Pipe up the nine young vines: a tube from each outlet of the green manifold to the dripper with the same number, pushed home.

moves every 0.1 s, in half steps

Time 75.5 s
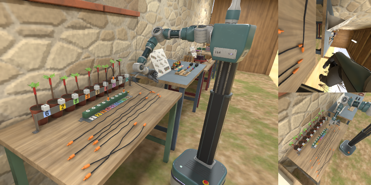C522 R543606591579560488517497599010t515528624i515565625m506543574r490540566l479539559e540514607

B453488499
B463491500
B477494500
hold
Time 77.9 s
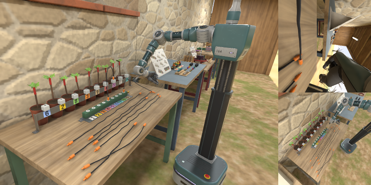C522 R544615604578560484522497597010t515528624i515565625m506543574r490540566l479539559e544520614

R459580511500512502500
R469572508500510502500
R481562506500506502500
R493550504
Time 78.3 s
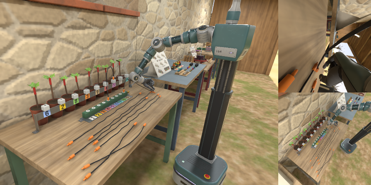C522 R537632605577560478529497596010t515528624i515565625m506543574r490540566l479539559e541534601

R500538502
R502526500
R504516499
R504508499
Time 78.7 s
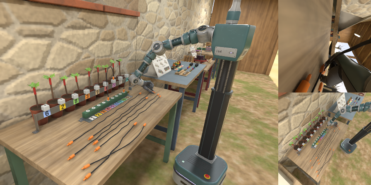C522 R537637605577560478529497596010t513529624i515565625m506543574r490540566l479539559e542540597

hold
hold
R502498500t503501500
R502496500
R502494500t504501501
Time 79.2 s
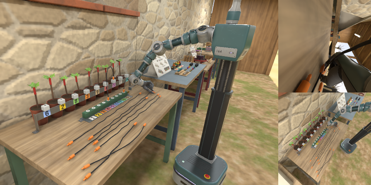C522 R536637605577560478529497596010t514529624i515565625m506543574r490540566l479539559e542540596

R502494500
hold
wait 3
Rt501504500i500497500
Rt500507499i501495500
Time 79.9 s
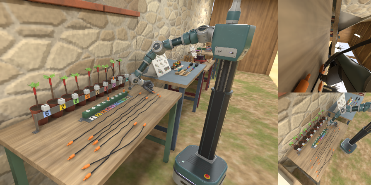C522 R536637605577560478529497596007t515531625i515564625m506543574r490540566l479539559e542540597

hold
Rt500506499i501495500
Rt499500500i500497500
Rt500503499i500495499m500500499r500500499
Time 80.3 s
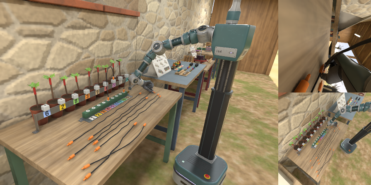C522 R536637605577560478529497596002t515535625i516560626m506543574r490540566l479539559e542540597

Rt501508497i501491497m500500497r500500497l500500498
Rt502513496i502489496
Rm500500497r500500497l501500497
Rt501513496i502488496m500500497r500500497
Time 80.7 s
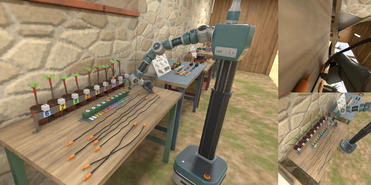C522 R536637605577560478529497596000t515536624i516559625m507543571r490540563l479539557e542540597

R502496500m500500497l501501498
R502488500m500500497r500500497l500500498
R502478500m500500497r500500497l500500498
R502462498501500504500t502513496m500500497l500500498
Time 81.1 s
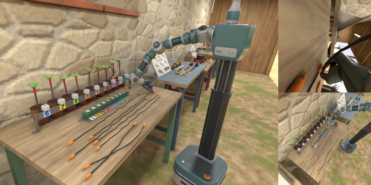C522 R536635605577560478529497596000t515536624i516559625m507544568r490540560l479540554e541538598

R497444495502498508500m500500497r500501497l500501498
R491424486504496520500i502487495m500500497l500501498
R483406475509494533500
R474392465512492547500
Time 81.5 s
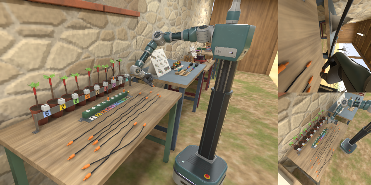C522 R533621603568571483527498596000t515536624i516559625m507544564r490541557l479541552e542522610

R467386458514490556500m500501498r499501499l500501499
R464384454513488563500
R464386452512488565500
R463392450510488565500r500501499
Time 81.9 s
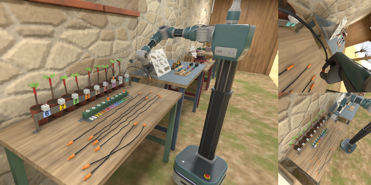C522 R523595593526596495519500598000t516536624i516559625m507545563r490542557l478542551e552511625

R461404451510488565500
R456430448510488565500
R451456443510488565500
R446486438508486566500
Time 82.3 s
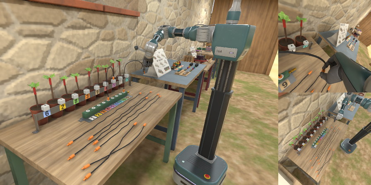C522 R513582584485599501512500599000t516536624i516559625m507545563r490542556l478542551e553510626

R444506436505484564500
R449516441502486559500
R455516450500488551500e466510456
R468512466501492536500
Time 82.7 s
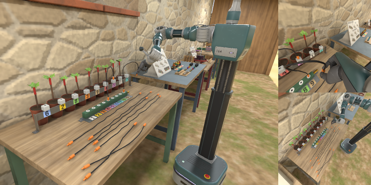C522 R499584571443582500501501600000t516536624i516559625m507545563r490542556l478542551e546512617

R479506478501494524500
R494504491500496512500
hold
hold
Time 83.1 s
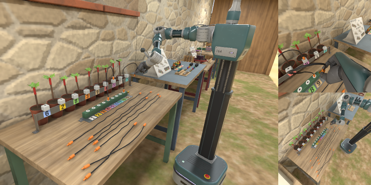C522 R496585569437577499499500600000t515536624i516559625m507545563r490542556l478542551e543513614

hold
hold
B503501500
B510503500
B521506500
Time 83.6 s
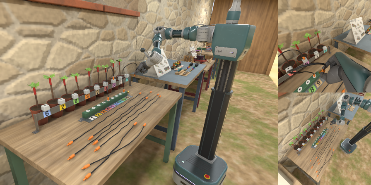C522 R496585568437577499499501600000t515536624i516559625m507545563r490542556l478542551e543513613

R501500494 B532509500
B542511500
B548513501
R500500498 B552514501
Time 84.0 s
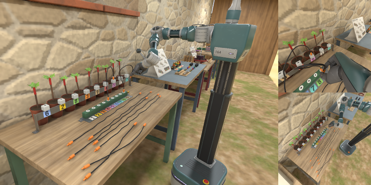C522 R489585556437577499498500600000t516536624i516559625m507545563r490542556l478542551e535513598

B553515500
B552515500
B547513500
B541511500
